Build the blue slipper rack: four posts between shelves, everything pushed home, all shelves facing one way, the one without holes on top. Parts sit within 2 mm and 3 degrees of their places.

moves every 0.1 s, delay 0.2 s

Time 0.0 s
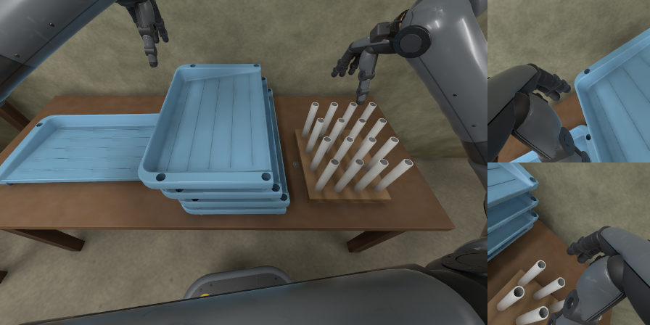C552 R565565365500600500488500599096t517487622i529606624m506607625r482607621e614570284 L450547372500600500513500401096t517513622i529394623m506393625r482393621e394542293 E493554

hold
E490499
E466497
E433494
E402491
E383489
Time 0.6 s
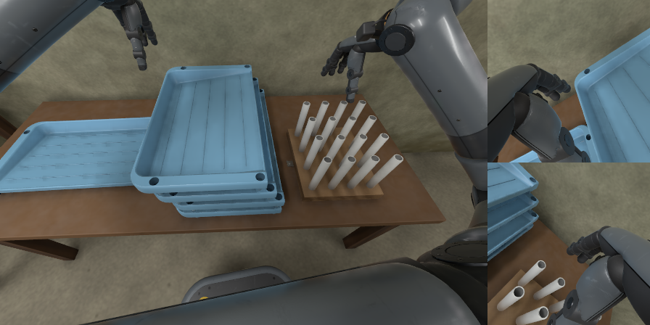C552 R550565371500600500476500597096t517487622i529606624m506607625r482607621e608571297 L435547365500600500524500403096t517513622i529394623m506393625r482393621e388542280 E486553

E381489
E397491
E428494
hold
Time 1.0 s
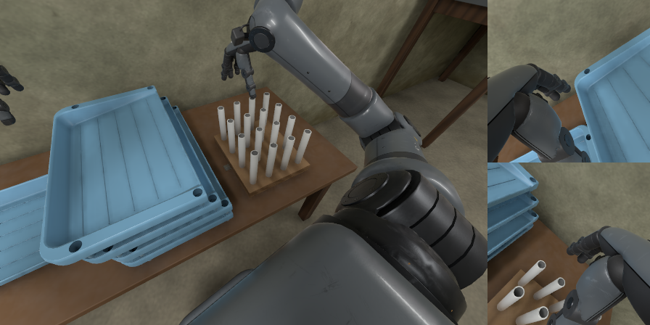C549 R480566378501600500433500574096t517487622i529606624m506607625r482607621e567571340 L382547319500600500567500426096t517513622i529394623m506393625r482393621e381543222 E458551

hold
hold
hold
hold
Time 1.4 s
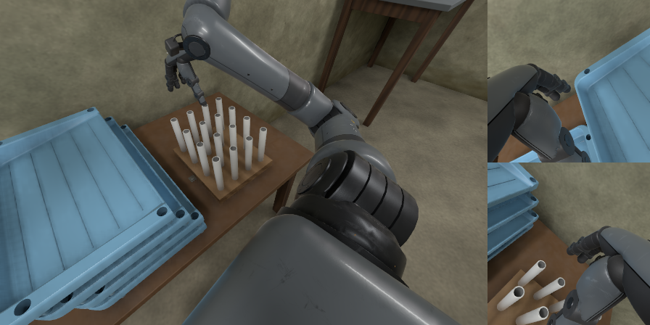C548 R461566374501600500424500565096t517487622i529606624m506607625r482607621e552571348 L372547302500600500577500436096t517513622i529394623m506393625r482393621e384543206 E450550

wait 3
Rr501490501
Rr504458495
Rr505437468
Rr503449449
Rr501478455
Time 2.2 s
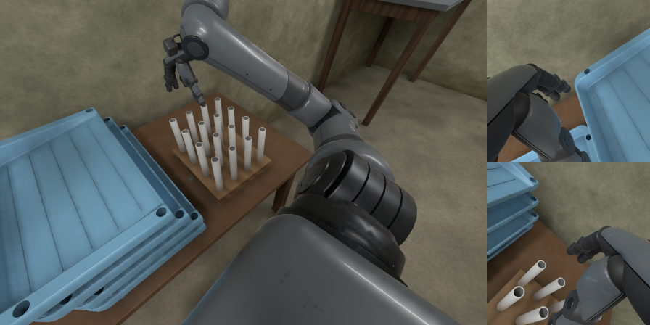C548 R461566374501600500424500565096t517487622i529606624m506607625r486562613e552571348 L372547302500600500577500436096t517513622i529394623m506393625r482393621e384543206 E450550

Rr500497477
Rr500500492
Rr500500497 Lm500501500r500501500
R507500506500502500500t500506502i499494501m500494500 L496500498t500495502i499506501m500506500r501506500
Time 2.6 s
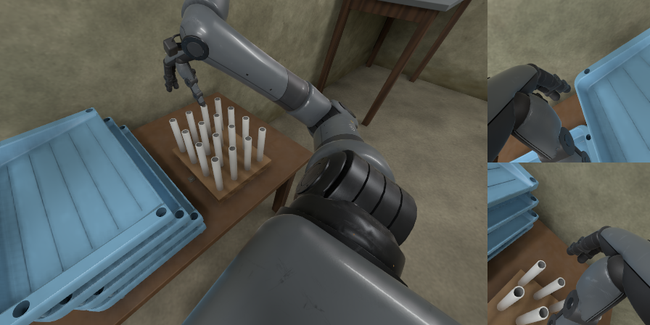C548 R461566374501600500424500565096t517487622i529606624m506607625r487540568e552571348 L372547302500600500577500436096t517513622i529394623m506393625r482393621e384543206 E450550

R519500515500506500500t500511502i499489501m500488500 L490501494500502500500t500489502i499511501m500512500r501512500
R530501523500510501500t500512501i499489501m500488500 L484503491500503500500i499512501m500512500r501512500
R537502529500512501500t500512500i499488500m500488500 L480505489500503500500t500489500i499512500m500512500r501512500
R540504532500513500500t500510500i499488500m500488500 L478509489500503500500t500490500i499512500m500512500r501512500
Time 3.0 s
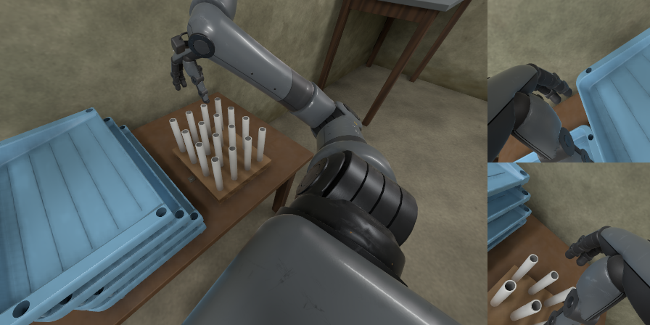C548 R468566380500600500429500571082t517497624i528595625m506596625r487540567e556573346 L368548300500600500575500434082t517503624i528405625m506404625r483404621e384544203 E450550

R541505533500514499500t500512500i499489500m500488500 L479513489500504500500t500490500i499511500m500512500r501512500
R541506533500515499500t500513500i499489500m500488500 L480517489500504500500t500489500i499510500m500511500r501510500
R541507532501515499500t500506500i500498500m500498500 L482521490500504500500t500490500i500505500m500505500r500505500
R541510532501516500500t501523496i499489498m500489497r500500498 L483526491500504500500t500501500i500501500m500501500r500503500
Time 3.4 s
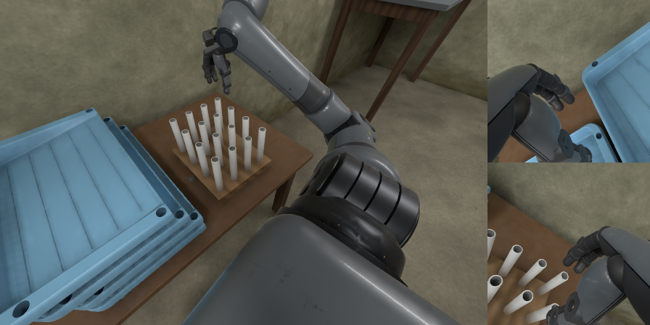C548 R486568394500600500445500584053t517511624i527581625m506582625r487540567e564575341 L359554295500600500571500430056t517491624i527419625m506419625r484419621e384547197 E450550

R540512532500516500500t500501500i500497500m500496500r500500499 L484531492500505500500t500487498i499509499m500505499
R536512529500515499500t500503500i500497500m500497500 L487533493500504500500t500499500i500501500m500502500
R530511524500513499500t499493501i500502500r500500501 L490531494500503500500t500491499i500505499m500504499
R520508516500509499500i500501500 L494522496500502500500t500503500i500496500m500499500
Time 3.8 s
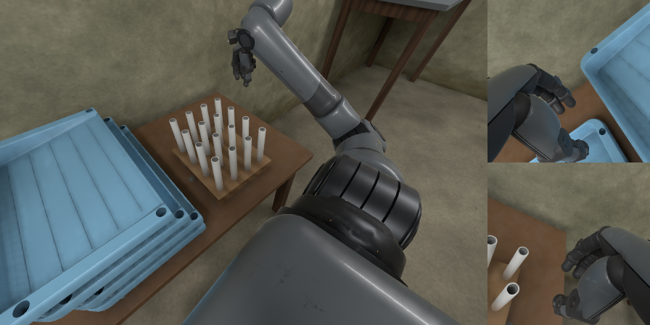C548 R503573407500600500466500594039t517520623i526575625m506575624r487540566e568578337 L352566292500600500567500425040t517482623i526426624m506423624r485421621e385552191 E450550

R509504507
R502501501501501500500t500499500 L500502500
hold
L500500500
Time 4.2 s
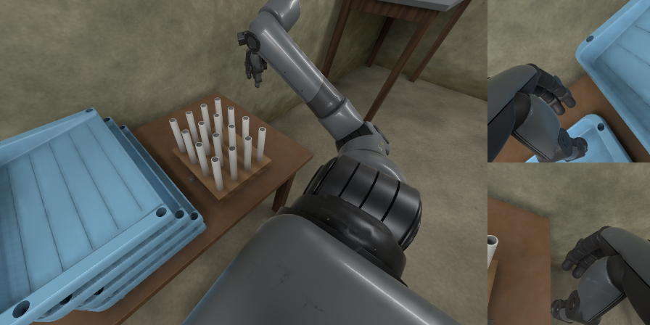C548 R509575412500600500474500597042t517518623i526576625m506576624r487540567e569578336 L350572291500600500565500424045t517484623i526422624m506422624r485421621e386555189 E450550

R499497500 L500497500e500494498
R499490500e501489500 L500490500e500488499
R500482499e501481500 L500481500e500482500
R500476499e500477501 L500476499e500478500
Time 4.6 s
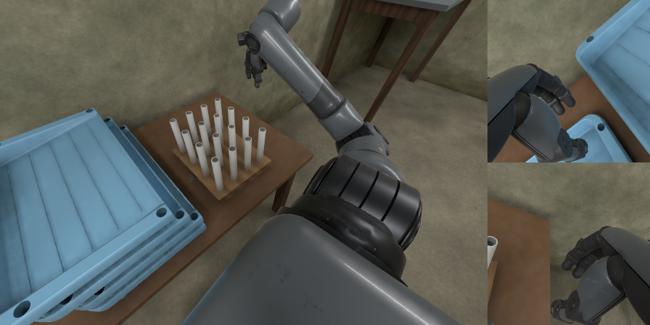C548 R508575412500600500474500597042t517518623i526576625m506576624r487540567e569578336 L350572291500600500565500424045t517484623i526422624m506422624r485421621e386554188 E450550

R500473500e499476502 L500473499e500476500
R500475500e499477502 L500476500e500478500
R500479500e500479500 L500479500e500480500
R500484500e501481499 L500483500e500481499
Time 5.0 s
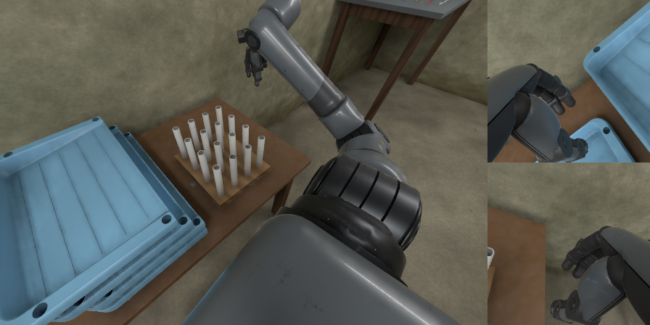C548 R508573412500600500474500597042t517518623i526576625m506576624r487540567e569579337 L350570291500600500565500424045t517484623i526422624m506422624r485421621e386555189 E450550

R500490500e501486498 L500489500e501485498
L500497500
hold
hold
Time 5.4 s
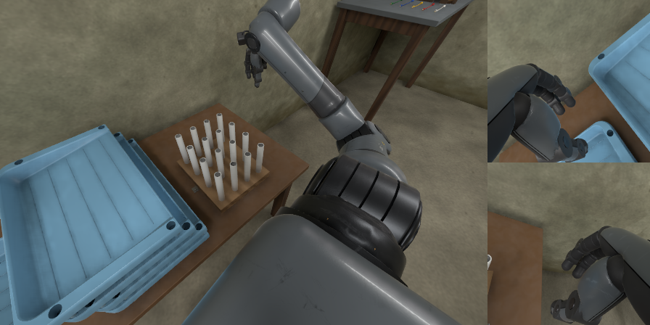C548 R508575412500600500474500597042t517518623i526576625m506576624r487540567e569578336 L350572291500600500565500424045t517484623i526422624m506422624r485421621e386554188 E450550

hold
hold
B498500503
B492500511
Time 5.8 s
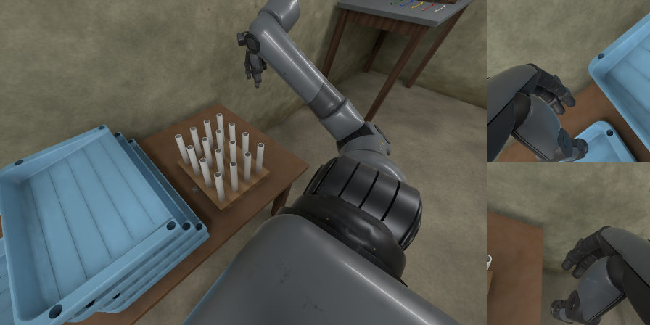C548 R508575412500600500474500597042t517518623i526576625m506576624r487540567e569578336 L350572291500600500565500424045t517484623i526422624m506422624r485421621e386554188 E450550

B484500524
R500498498 L501498497 B476499538
B469498550
R499499499 B462498559
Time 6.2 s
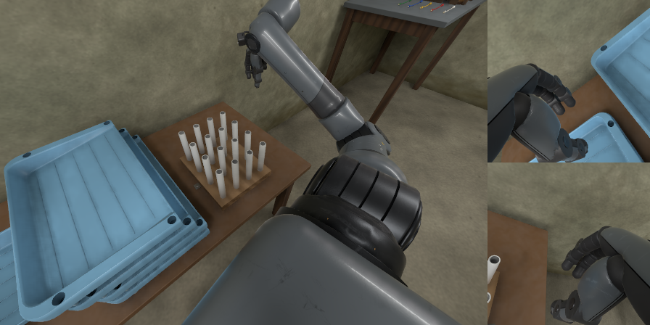C549 R508575411500600500474500597042t517518623i526576625m506576624r487540567e569578336 L350572291500600500565500424045t517484623i526422624m506422624r485421621e386554188 E450550

L500499499 B456497564
R501499500 L501499499 B452497570
R500499499 B450496575
L500500499 B449496576
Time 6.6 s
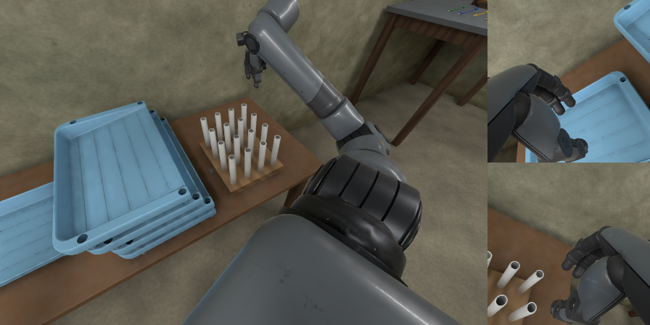C548 R508575412500600500474500597042t517518623i526576625m506576624r487540567e569578336 L350572290500600500565500424045t517484623i526422624m506422624r485421621e386554188 E450550

B449496576
B450496572
B453497568
B458497561
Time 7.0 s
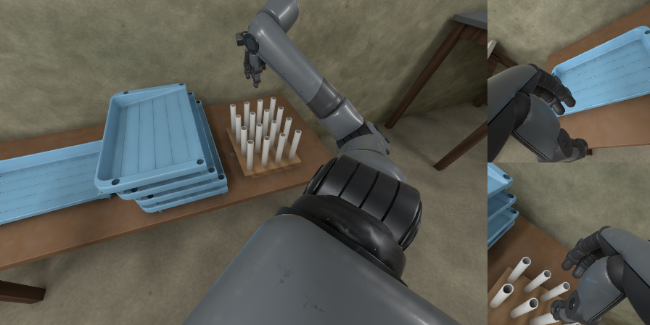C548 R508575412500600500474500597042t517518623i526576625m506576624r487540567e569578337 L350572290500600500565500424045t517484623i526422624m506422624r485421621e386554188 E450550

R501500501 B464498553
L500500502 B470498544
B477499532
L500500502 B486499520
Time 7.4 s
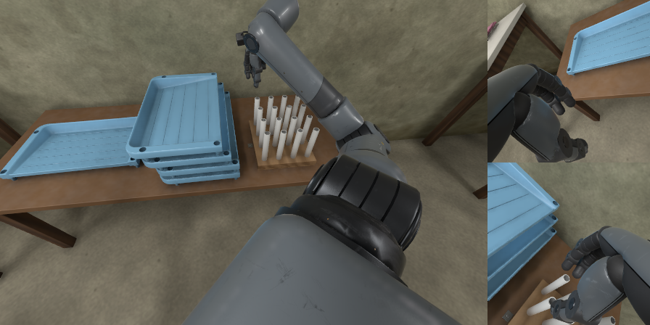C548 R508574412500600500474500597042t517518623i526576625m506576624r487540567e569578337 L350572290500600500565500424045t517484623i526422624m506422624r485421621e386554188 E450550

R501501501 B494499508
L500501503
hold
L500500500
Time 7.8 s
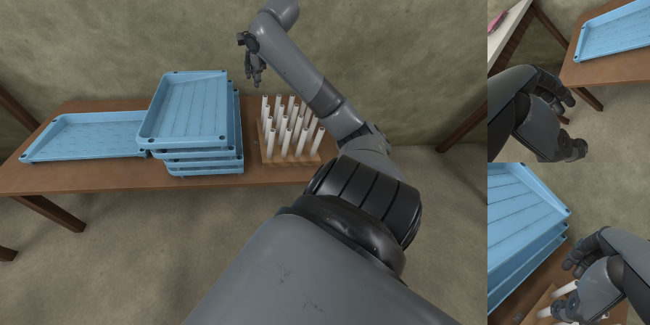C548 R508575411500600500474500597042t517518623i526576625m506576624r487540567e569578336 L350572291500600500565500424045t517484623i526422624m506422624r485421621e386554188 E450550

hold
hold
hold
hold
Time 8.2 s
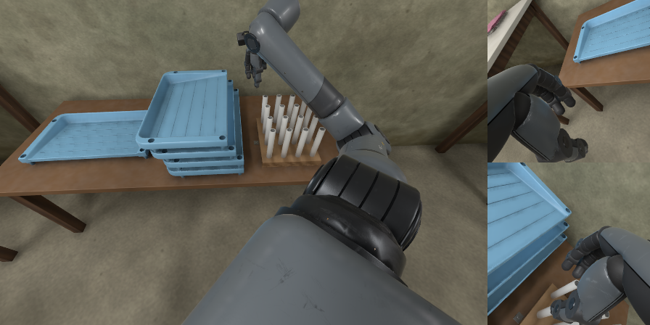C548 R508575411500600500474500597042t517518623i526576625m506576624r487540567e569578336 L350572291500600500565500424045t517484623i526422624m506422624r485421621e386554189 E450550

hold
hold
R512500507500503500500
R525501514500506500500
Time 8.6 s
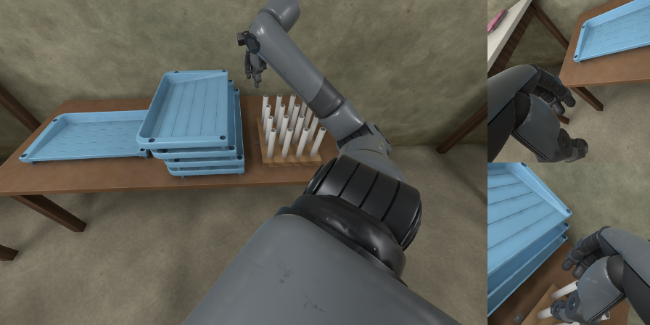C548 R508575411500600500474500597042t517518623i526576625m506576624r487540567e569578336 L350572291500600500565500424045t517484623i526422624m506422624r485421621e386554188 E450550

R536502520500508500500
R542502523500510500500
R545503524500511500500
R544505524500512500500
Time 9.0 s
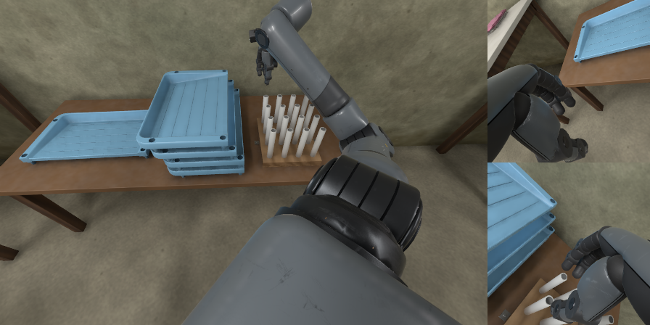C548 R522575419499600500485500599042t517518623i526576625m506576624r487540567e571578335 L350572291500600500565500424045t517484623i526422624m506422624r485421621e386554188 E450550

R544506525500512499500
R544507525500512499500
R544509524501513499500e504494500
R543511524501513500500e503493501
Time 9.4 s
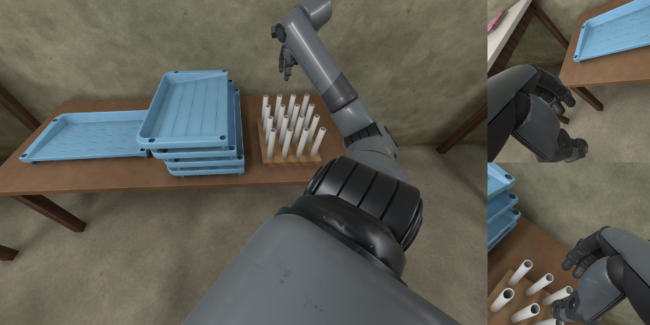C548 R541578430499600499503501600042t517518623i526576625m506576624r487540567e572576335 L350572291500600500565500424045t517484623i526422624m506422624r485421621e386554188 E450550

R543513524501514500500e501492504
R541515524501514499500
R534524520501512499500
R525532515500509500500
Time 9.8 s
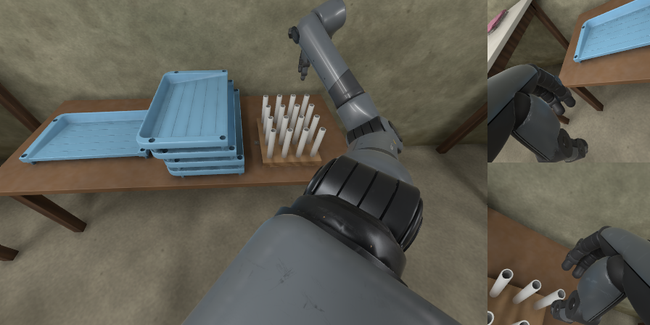C548 R560583440499600500523500597042t517518623i526576625m506576624r487540567e573573336 L350572291500600500565500424045t517484623i526422624m506422624r485421621e386554188 E450550

R514535508500506500500
R505532503
R501519501
R499506500
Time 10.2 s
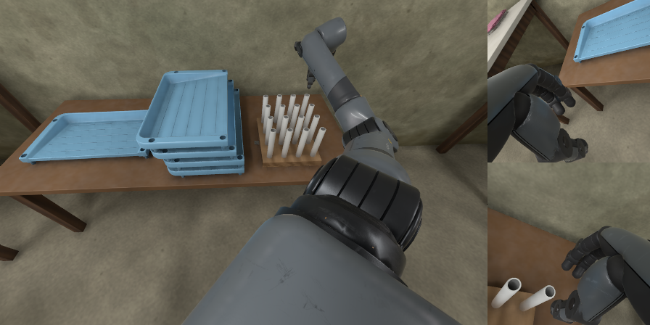C548 R567597445499600499532501595042t517518623i526576625m506576624r487540567e571576336 L350572291500600500565500424045t517484623i526422624m506422624r485421621e386554188 E450550

hold
hold
R502512503
R503525506
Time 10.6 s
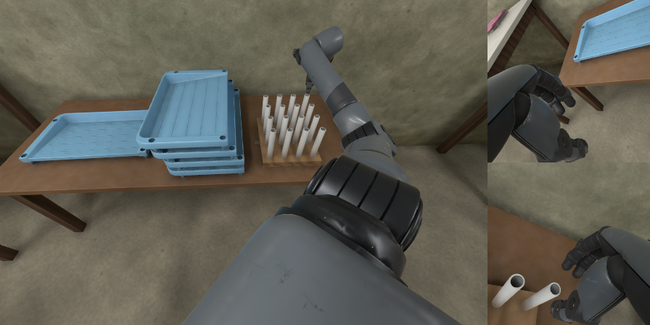C548 R567599445500600500532500595042t517518623i526576625m506576624r487540567e571577335 L350572291500600500565500424045t517484623i526422624m506422624r485421621e386554188 E450550

R502533505501501499500
R501533502t500503500i500498500m500498500
R500532499500500500500t500508500i499492500m500492500
R500528499t500512500i499488500m500489500
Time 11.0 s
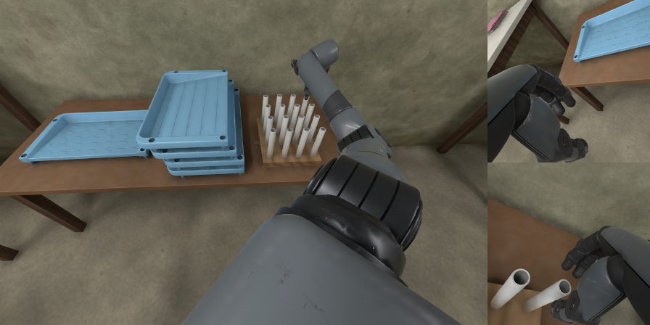C548 R568611446501600500533499595041t517518623i526576625m506576624r487540567e570581334 L350572291500600500565500424045t517484623i526422624m506422624r485421621e386554188 E450550

R500517500t500511500i499488500m500489500
Rt500504499i500498499m500498499
Rt502520494i499490497m500491497r500500498
Rt500498500i500497500m500496500r500500501
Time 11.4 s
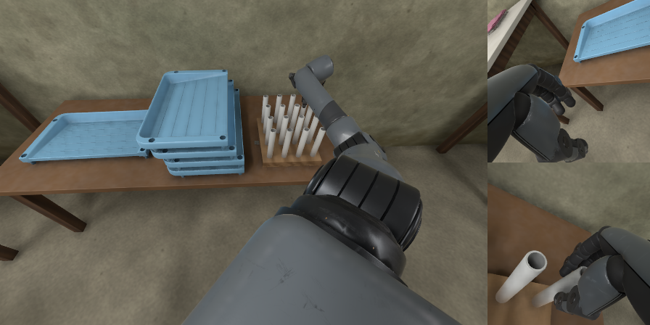C548 R568619446500600500532500595018t517529623i525564624m506564624r487540567e569583333 L350572291500600500565500424045t517484623i526422624m506422624r485421621e386554188 E450550

Rt501514496i499492498m500493498r500500499
Rt504532485i499483494m500484493r500500497
Rt508547472i498477489m500479488r500500497
Rt507543474i498478490r500500497
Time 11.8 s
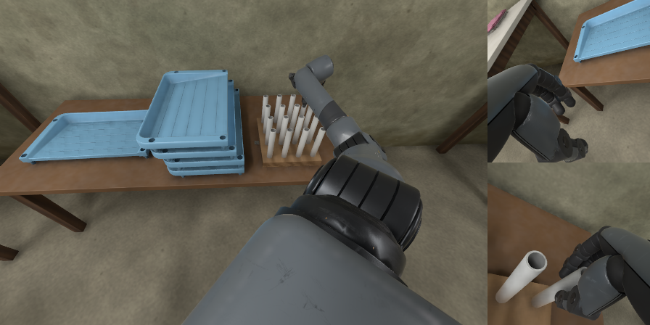C548 R568619446500600500532500595013t516532623i525562624m506562624r487540565e569583334 L350572291500600500565500424045t517484623i526422624m506422624r485421621e386554188 E450550

Rt507543475i498477490m500478488r500500497
R500498500t507539479i498478491m500478489
R500490499t507535482i498480492m500481491r500500497
R500479499t506531485i499483493m500483492
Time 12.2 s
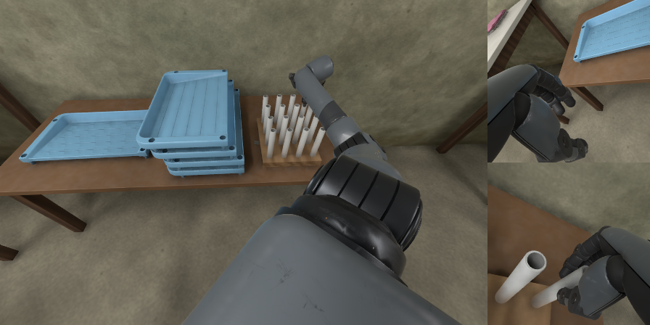C548 R568619446500600500532500595012t515534622i525561624m506563624r487540561e569583333 L350572291500600500565500424045t517484623i526422624m506422624r485421621e386554188 E450550

R500469500t505527489i499485495m500485494r500501497e505487504
R500462500t506531486i499483494m500483492
R500456500t508543474i498476489m500476487
R499452500t509545472i498475488m500475486r500501499
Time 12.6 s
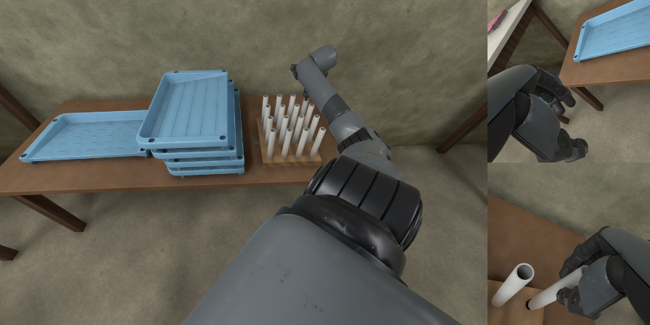C548 R568609446500600500532500595013t516533622i525562624m506563624r487541558e570581334 L350572291500600500565500424045t517484623i526422624m506422624r485421621e386554188 E450550

R500449500t509547471i498473487m500473485
R500449500r500501499
R500450500
R499451500
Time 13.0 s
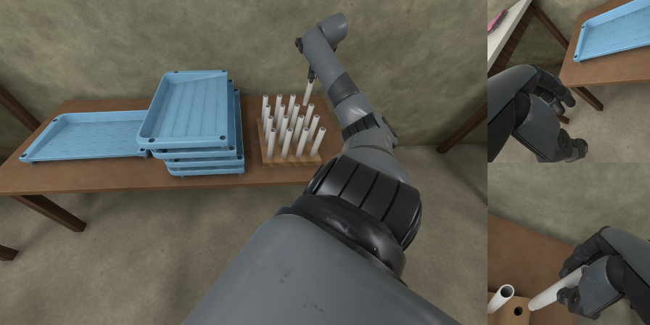C548 R568586446500600500532500595012t515534622i525561624m506563624r487542557e570571339 L350572291500600500565500424045t517484623i526422624m506422624r485421621e386554188 E450550

R494452499e498472509
R487456499
R479469498
R475483497500501500500
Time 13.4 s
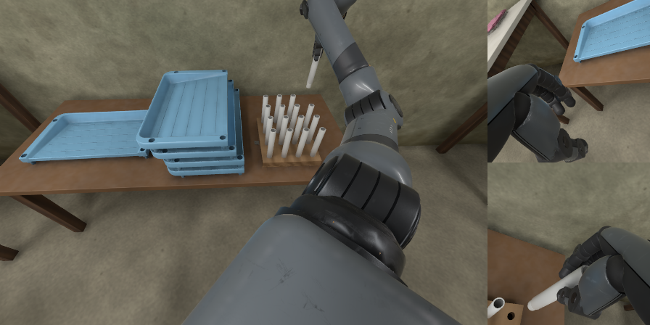C548 R565565446500600500532500595012t515534622i525561624m506563624r486543556e569559343 L350572291500600500565500424045t517484623i526422624m506422624r485421621e386554188 E450550

R483494498
R494498499
hold
hold
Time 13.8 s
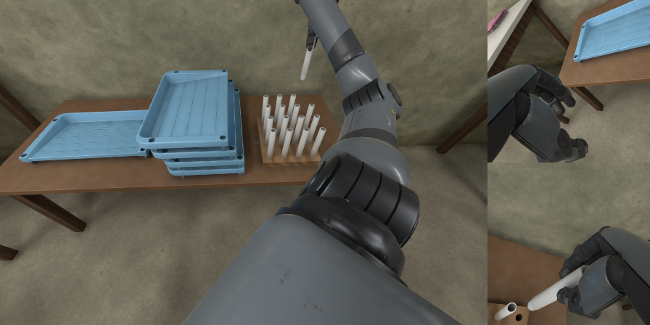C548 R558561445500600500533500594012t515534622i525561624m506563624r486543556e567557345 L350572291500600500565500424045t517484623i526422624m506422624r485421621e386554188 E450550

B501500500
B505500504
B513500513
B522501526
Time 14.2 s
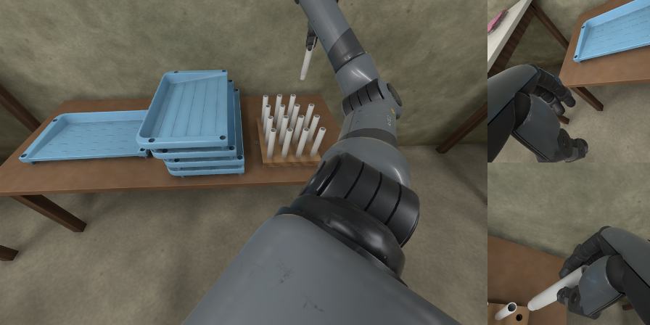C548 R558561445500600500533500594012t515534622i525561624m506563624r486543556e567557345 L350572291500600500565500424045t517484623i526422624m506422624r485421621e385554189 E450550

R497501502 L498502500 B531501541
R495500501 B539503554
R496499500 B547504562
L498501499 B553505567
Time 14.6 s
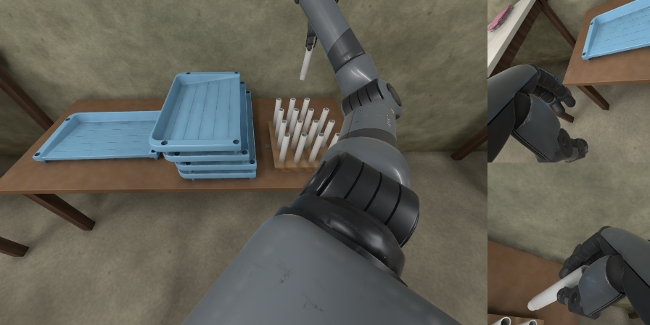C548 R558561445500600500533500594012t515534622i525561624m506563624r486543556e567557345 L350572290500600500565500424045t517484623i526422624m506422624r485421621e385554188 E450550

Rt511546471i498473487m500472484 B559506568
R499500500 B563506571
B567507573
B570508574
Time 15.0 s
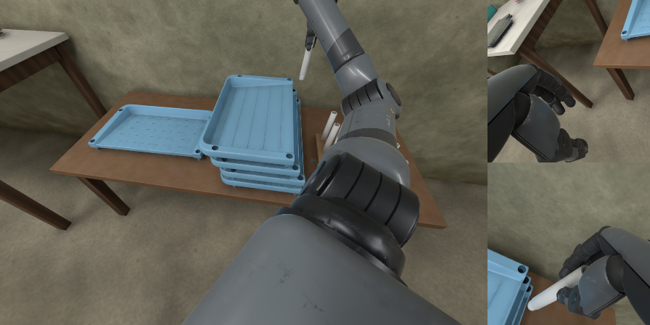C548 R558561445500600500533500594012t517534622i525561624m506562624r486543556e567557345 L350572290500600500565500424045t517484623i526422624m506422624r485421621e385554188 E450550

B571508573
B570507569
B569507564
B566506562
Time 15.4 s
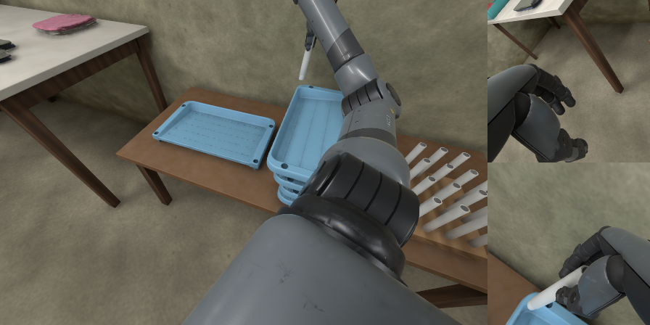C549 R558561445500600500533500594011t517534622i525561624m506562624r486543556e567557344 L350572290500600500565500424045t517484623i526422624m506422624r485421621e386554188 E450550

B562506558
B557505553
B552505547
R502499499 B545504540
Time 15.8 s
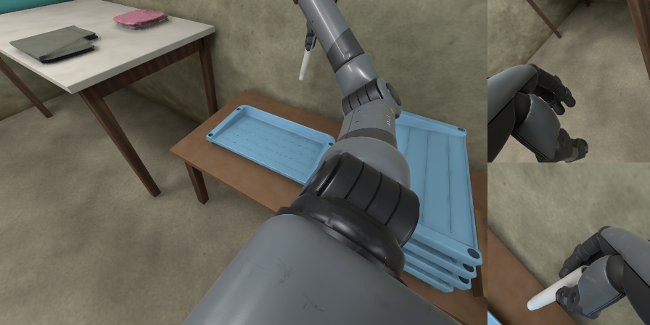C549 R558561445500600500533500594011t517534622i525561624m506562624r486543556e572557341 L350572290500600500565500424045t517484623i526422624m506422624r485421621e387554188 E450550

L501499500 B537503531
B528503521
R503499498 L502498500 B519502511
L502498500 B511502502
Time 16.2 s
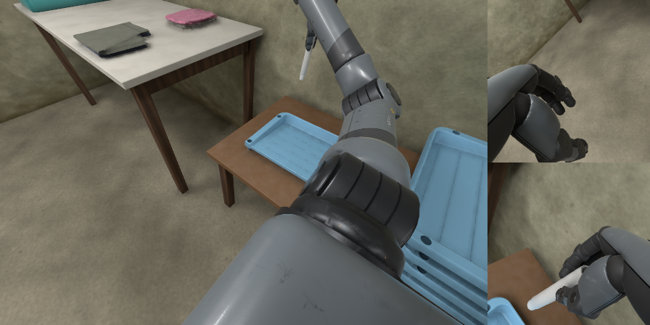C549 R558561445501600500533500594011t517534622i525561624m506562624r486543556e568557344 L350572290500600500565500424045t517484623i526422624m506422624r485421621e386554188 E450550

R503499499
hold
hold
hold
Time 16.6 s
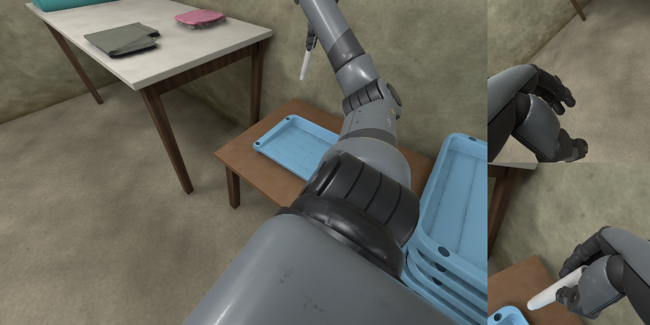C548 R559561445500600500533500594011t517534622i525561624m506562624r486543556e567557344 L350572291500600500565500424045t517484623i526422624m506422624r485421621e386554188 E450550

hold
hold
hold
hold
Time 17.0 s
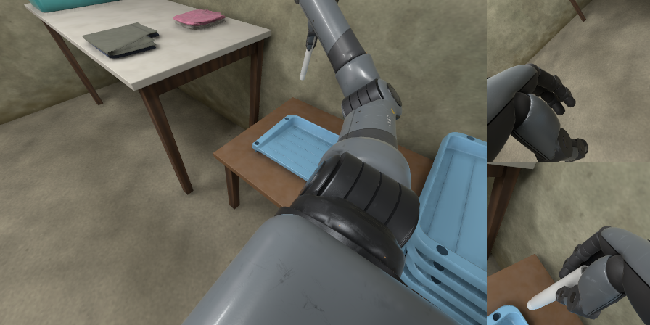C548 R558561445500600500533500594011t517534622i525561624m506562624r486543556e567557345 L350572291500600500565500424045t517484623i526422624m506422624r485421621e386554188 E450550

L500500500
hold
R500505501500501500500 B500500500
R499515503500504500500
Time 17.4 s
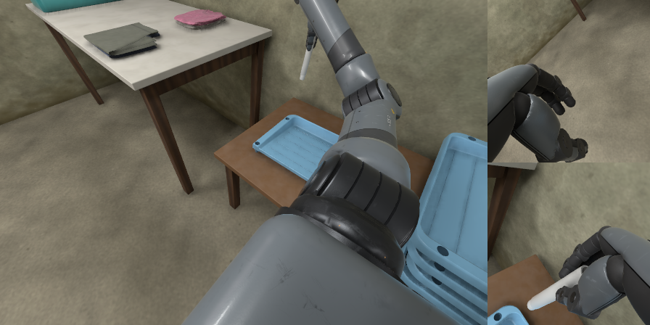C548 R558561445500600500533500594011t517534622i525561624m506562624r486543556e567557345 L350572291500600500565500424045t517484623i526422624m506422624r485421621e386554188 E450550

R499528504500506500500
R499540503500506500500
R499547502500505500500t509546472m500473483
R499548501500504500500
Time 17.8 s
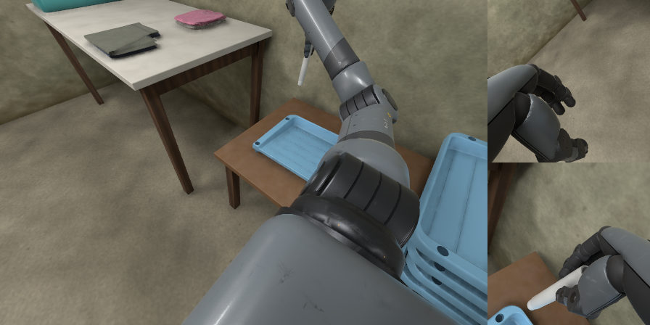C548 R558572446500600500540500592011t517534622i525561624m506562624r486543556e567563344 L350572291500600500565500424045t517484623i526422624m506422624r485421621e386554188 E450550

R500548500500503500500
R500548500500502500500e502520491
R500545500500502500500e502516492
R500538500
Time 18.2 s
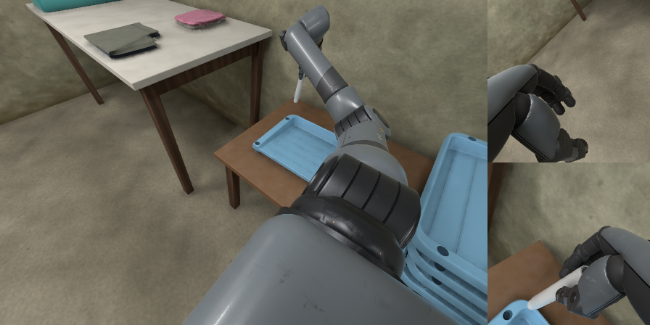C548 R558593447500600500544500590012t517533623i525561624m506562624r486543556e567573340 L350572291500600500565500424045t517484623i526422624m506422624r485421621e386554188 E450550

R500526500
R500512500
hold
hold
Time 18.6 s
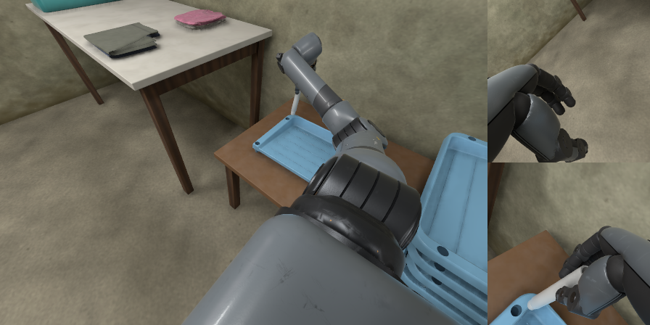C548 R558605447500600500545500589012t517533623i525561624m506562624r486543556e567577338 L350572291500600500565500424045t517484623i526422624m506422624r485421621e386554188 E450550

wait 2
R494501498
R488503496501500499500
R485505494
R486505494
